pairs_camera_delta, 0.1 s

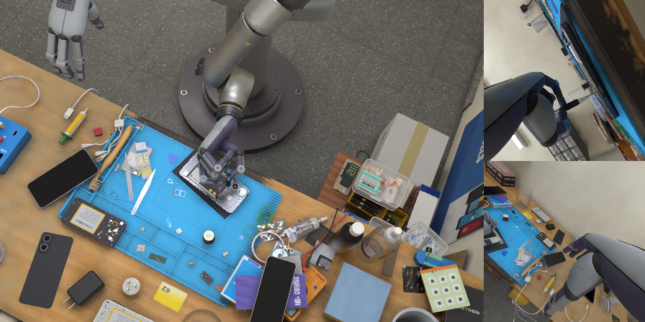R -315 -230 1018, -6 37 93, -28 89 -37, 106, tips 16 -12 136, 28 115 137, 5 116 138, -18 116 134. L -25 53 1127, 44 87 -24, 89 -37 27, 0, tips 17 -40 113, 24 -60 114, 5 -32 78, -11 -28 71. Camera 1154, 7 -37 -93

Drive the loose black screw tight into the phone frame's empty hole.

R: position x=+0 y=+0 z=+0 | L: position x=-2 y=+1 z=+2 rotation rx=-0.6 ry=+3.5 rz=+8.8 grip=+1 thumb thumb_x=+1 thumb_y=-9 thumb_z=-8 index index_x=+0 index_y=+8 index_z=-4 middle middle_x=+0 middle_y=+0 middle_z=+1 ring ring_x=+0 ring_y=+0 ring_z=+0
